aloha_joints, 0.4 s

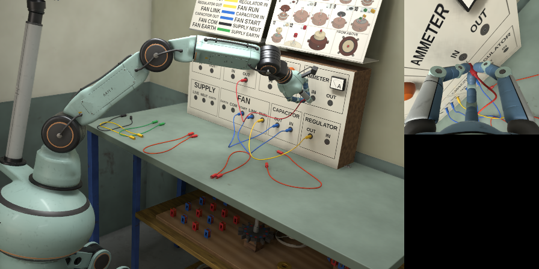R joints 42 32 54 52 44 110, 667 -410 235, 81 -10 -57, -58 -16 -80, 7, tips 0 -11 144, 11 6 145, -10 6 145. Torso joints 101. Base. Camera -693 -1259 630, 67 66 -34, 72 -69 7
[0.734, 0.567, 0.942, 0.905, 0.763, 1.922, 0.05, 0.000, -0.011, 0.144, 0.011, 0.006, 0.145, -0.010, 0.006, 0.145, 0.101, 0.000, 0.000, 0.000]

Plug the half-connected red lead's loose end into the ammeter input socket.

[0.730, 0.578, 0.939, 0.940, 0.743, 1.896, 0.00, 0.000, -0.009, 0.143, -0.007, 0.002, 0.135, 0.008, 0.003, 0.136, 0.101, 0.000, 0.000, 0.000]
